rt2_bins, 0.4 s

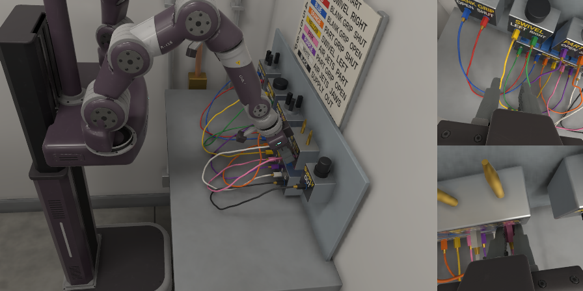R 549 -200 178, 56 0 -83, 1 -100 1, 14. L 413 106 291, 49 10 -86, 20 -98 0, 30. Base. Camera 175 -955 888, 16 74 -65, 99 -13 9

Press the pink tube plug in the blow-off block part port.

0 123 127 125 128 133 127 255 129 128 128 128 128 128 173 128 128 128
